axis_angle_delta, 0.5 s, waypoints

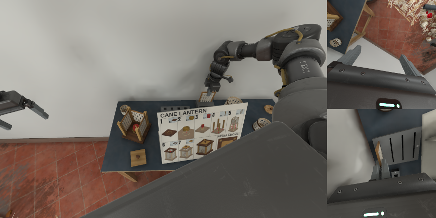R 512 -521 113, 0 0 -100, -93 38 0, 3. L 540 340 311, 0 0 -100, 2 100 0, 110. Base. Camera 117 -30 713, 54 -24 -81, -40 -92 0

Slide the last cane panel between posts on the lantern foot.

right position: -0.2 2.2 7.7; rotation: 0.34 -0.20 0.92 0.3; gripper: 0.0
left position: 0.0 0.0 0.0
base: 0.0 0.0 0.0
